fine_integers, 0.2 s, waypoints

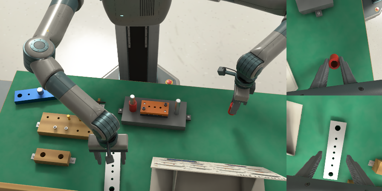R 742 -103 916, 0 0 -100, -2 -100 0, 76. L 538 376 939, 1 0 -100, -97 23 -1, 31. Base. Camera 1268 0 2117, -56 1 -83, 2 100 0
74230,-10298,91646,-31413,329,-36,7576,53808,37568,93912,-19454,24566,-3,3090,0,0,0

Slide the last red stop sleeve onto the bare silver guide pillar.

74257,-10269,91694,-31389,258,-74,7576,53712,33570,98912,-19510,24585,65,2090,-10,-16,-2
